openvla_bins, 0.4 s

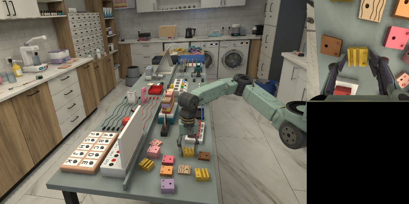R 164 222 985, 6 92 39, -100 4 4, 61. Base. Camera 631, -6 -92 -39

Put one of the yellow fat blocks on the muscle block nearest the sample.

128 132 130 128 128 128 130 128 128 128
